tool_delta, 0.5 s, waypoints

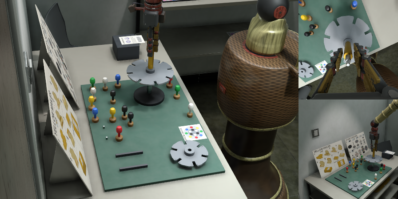R 46 901 1547, 1 100 0, 21 0 98, 31. Base. Camera 1146, 3 60 80, 100 -4 0

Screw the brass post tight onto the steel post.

R500500500500500470487 B500500500
